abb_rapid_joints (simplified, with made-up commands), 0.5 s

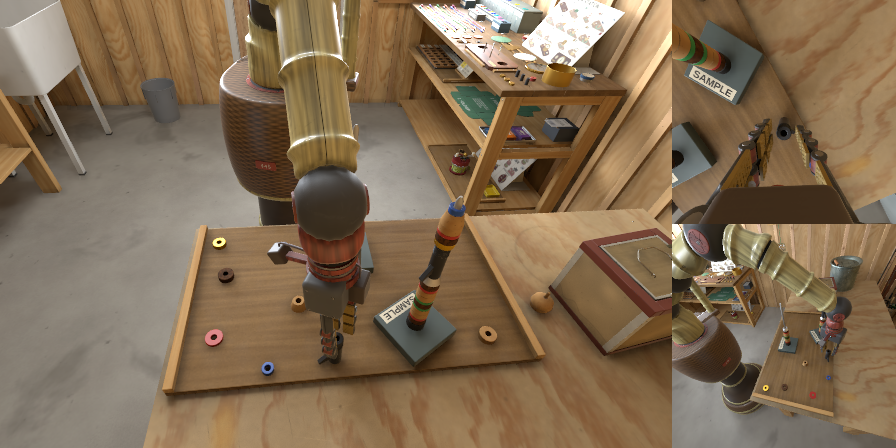R joints -22 56 2 71 5 49 -61, 726 301 92, 0 7 -100, 98 -17 -1, 37. Torso joints 268. Camera 1018 332 622, -72 -10 -69, -18 98 4
MoveAbsJ [-22.1,56.2,2.1,71.3,4.8,48.6,-61.0], v10, fine, tool0;
g_MoveTo 37.4;
Set_torso [268.4];

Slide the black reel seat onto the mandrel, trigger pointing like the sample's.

MoveAbsJ [-22.1,56.9,2.7,71.3,4.6,46.8,-61.0], v40, fine, tool0;
g_MoveTo 16.4;
